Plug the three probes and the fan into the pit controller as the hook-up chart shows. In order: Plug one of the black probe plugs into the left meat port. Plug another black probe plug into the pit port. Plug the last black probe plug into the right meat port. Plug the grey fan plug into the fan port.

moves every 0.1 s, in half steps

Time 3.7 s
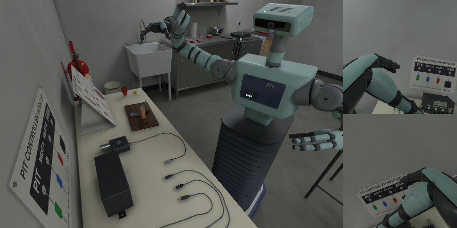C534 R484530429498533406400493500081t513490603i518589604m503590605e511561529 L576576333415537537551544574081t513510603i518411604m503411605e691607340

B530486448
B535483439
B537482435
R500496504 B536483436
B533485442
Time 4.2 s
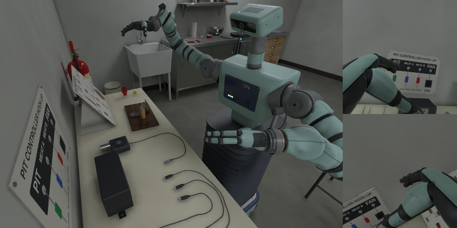C534 R459532455476534409403494523081t513490603i518589604m503590605e512561546 L527577341426538556567543560081t513510603i518411604m503411605e644606321

B527487453
B518491468
B509496484
hold
hold
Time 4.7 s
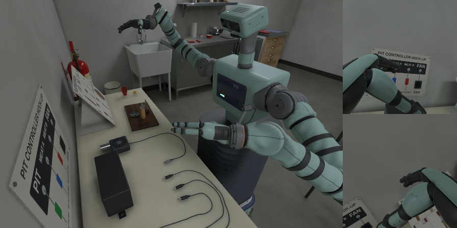C534 R454531467469533411405493531081t513490603i518589604m503590605e513562554 L512576347431537562572544554081t513510603i518411604m503411605e622606317

hold
hold
hold
hold
hold
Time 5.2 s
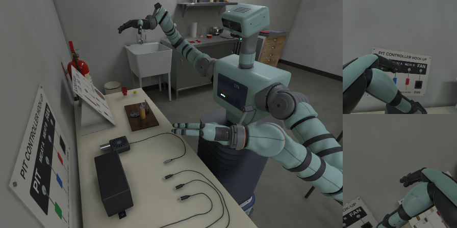C534 R453531466469534411405494531081t513490603i518589604m503590605e513561554 L511576346431537562572544554081t513510603i518411604m503411605e621606317

hold
hold
hold
Lm500503500
Li498500500m500520498
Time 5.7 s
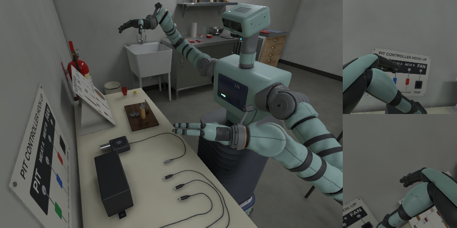C534 R454531466469534411405493531081t513490603i518589604m503590605e513561554 L512576346431537562572544554081t513510603i518411604m503412605e622606317

Li496500500m500543483
Li495500500m501548463
Lm502531462
Lm502513475
hold
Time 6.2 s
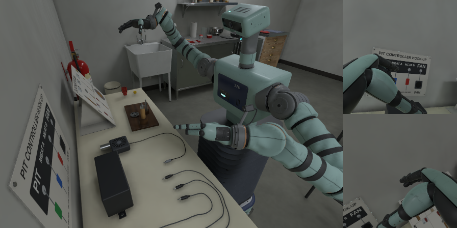C534 R454531466469534411405493531081t513490603i518589604m503590605e513561554 L512576346431537562572544554060t513510603i513413604m505463566e622606317

Lm500501495
Lt500499501i500502501
L503502501493500503500t500493501i500507500
L504508500483502505500t500490499i500512493
L506516499470504506500t500488494i500512489
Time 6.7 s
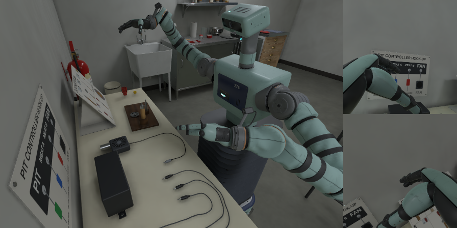C534 R454531466469534411405493531081t513490603i518589604m503590605e513561554 L512578346430541559571550549048t512504604i513424602m505463562e622607317

L507522501460508509500i500511487
L507526501454510509500i501510492
L506530499448512510500t497500492i501510496e516476497
L508532499445514509500i501510499e514478498
L509532500446516506500t499500488i501505500e506490499
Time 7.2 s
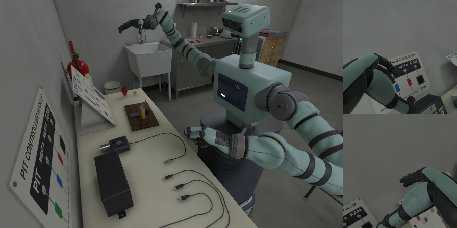C534 R454531466469533411405493531081t513490603i518589604m503590605e513561554 L514587345432559542569571512029t513493597i514439592m505463562e627602316

L507532501445520504500t500494492i501505500e494508501
L507532501444522502500t501490495e486520502
L507532501445522500500t501490497i500503500
L506532499447522499500t501494499
L506532499448524496500t500497499
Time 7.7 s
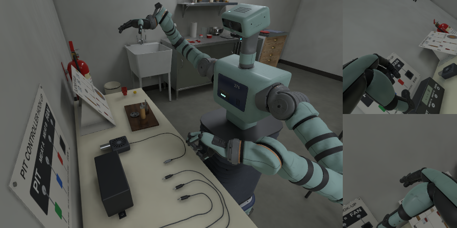C534 R454531466469534411405493531081t513490603i518589604m503590605e513561554 L515598345437575521566565462017t514482591i514443592m505463562e625605317

L507532501448526492500t500498500
L507532501450528489500t500497500
L507534501451528488500t500499500
L507534501452530486500t500498499i500503499m500500499
L506532499453530483500t500499500i500501500m501500500
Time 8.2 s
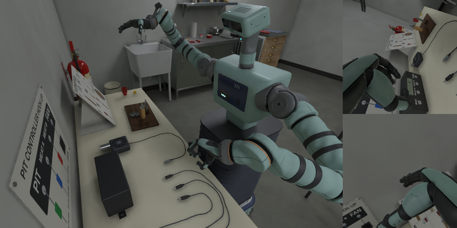C534 R454531466469534411405493531081t513490603i518589604m503590605e513561554 L517607344448585501556535425014t514480591i514444592m505463562e619601314

L504530500458528483500t500498500i500499500
L505526502462526484500i500499500m500500501
L505520502472520486500i500499500
L504514500480514489500
L504506500488508492500
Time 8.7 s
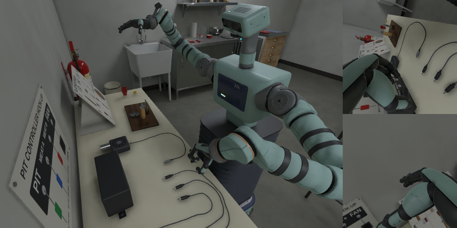C534 R454531466469534411405493531081t513490603i518589604m503590605e513561554 L518615344458589483539501408012t514478591i514443592m505463562e611595312

hold
hold
L503498501
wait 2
L503496503
hold
L503496501
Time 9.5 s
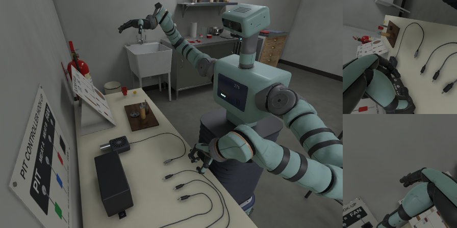C534 R454531466469534411405493531081t513490603i518589604m503590605e513561554 L518615344459589482539500408012t514478591i514443592m505463562e610594312

hold
hold
L497516499
L494536496
L489552494500504500500
L485564491500506500500
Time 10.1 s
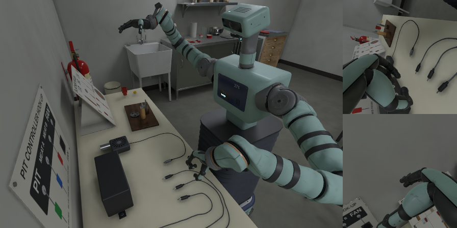C534 R454531466469534411405493531081t513490603i518589604m503590605e513561554 L516622343459590483538500407012t514478591i514443592m505463562e609599313

L485574491499508503500
L486576493499510503500
L489568494498508501500
L494558496498506501500
L497548499
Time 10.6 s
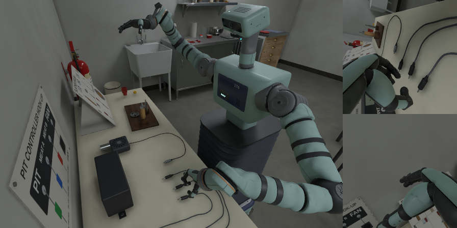C534 R454531466469534411405493531081t513490603i518589604m503590605e513561554 L512642341457589486531500405012t514478591i514443592m505463562e607612317

L497536499
L500518500500500500500
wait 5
L502496499
hold
L502496499
hold
hold
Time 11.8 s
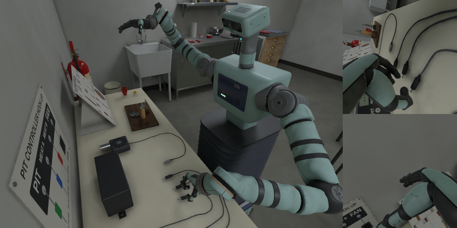C534 R454531466469534411405493531081t513490603i518589604m503590605e513561554 L512647341457589486530500405012t514478591i514443592m505463562e607615318

L501514502
L501530502
L501532502
L501526502t500497500i500503500
L502520499t501495500i501505500e498520512
